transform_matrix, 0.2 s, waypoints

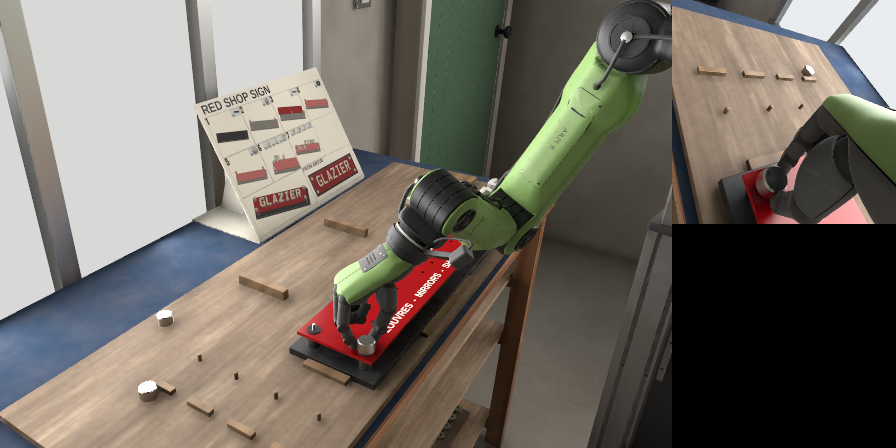R 488 -307 67, 0 0 -100, 82 -57 0, 5, tips 11 32 124, 17 60 125, 7 44 72, -10 42 64. Base. Camera 982 127 579, -63 -63 -45, -71 71 1
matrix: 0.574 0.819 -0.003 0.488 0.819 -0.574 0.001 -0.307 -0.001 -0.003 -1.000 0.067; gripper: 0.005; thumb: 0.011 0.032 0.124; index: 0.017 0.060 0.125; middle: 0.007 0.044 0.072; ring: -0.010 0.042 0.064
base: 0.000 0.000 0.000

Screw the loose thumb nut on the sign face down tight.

matrix: 0.574 0.819 -0.002 0.487 0.819 -0.574 0.000 -0.306 -0.001 -0.001 -1.000 0.069; gripper: 0.001; thumb: 0.016 0.029 0.124; index: 0.015 0.063 0.125; middle: 0.007 0.044 0.070; ring: -0.010 0.042 0.063
